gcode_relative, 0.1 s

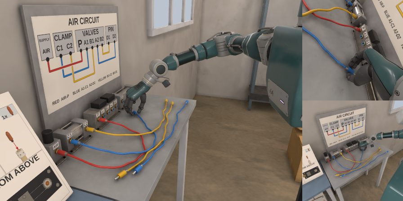R 548 -341 16, 12 -13 -98, 79 61 2, 22, tips 15 28 124, 23 65 125, 6 66 125, -10 40 66, -21 39 59. Base. Camera 356 611 454, 12 -92 -37, -99 -12 0

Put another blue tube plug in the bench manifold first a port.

G91 G1 X-0.2 Y0.0 Z0.3 A0.0 B0.0 C0.0 S16.5
M100 (thumb) 0.0 2.6 0.0
M100 (index) -0.1 -2.5 -0.2
M100 (middle) -0.4 -2.3 -0.1
